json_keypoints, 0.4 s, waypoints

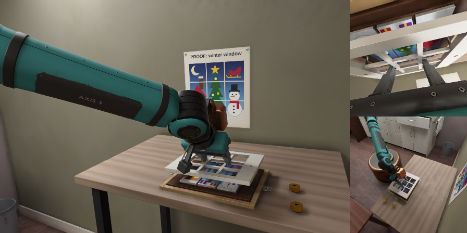R 734 -535 66, 71 -8 -70, 10 99 0, 59. Camera 93 -699 326, 90 39 -20, 39 -92 -6
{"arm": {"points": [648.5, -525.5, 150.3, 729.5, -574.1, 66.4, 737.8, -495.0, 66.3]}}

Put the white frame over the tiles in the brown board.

{"arm": {"points": [648.7, -525.3, 144.1, 730.4, -568.9, 60.2, 737.6, -499.7, 60.1]}}
